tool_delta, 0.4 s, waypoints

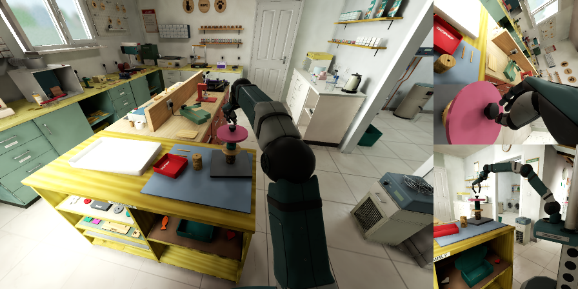R 80 373 716, 31 93 20, -56 1 83, 18, tips 14 31 125, 23 65 127, 3 63 127. Base. Head 0 36. Camera 1537, 0 59 81, 100 0 0

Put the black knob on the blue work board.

R495508502505525532544t500478499i499521498m501521498 B500500500
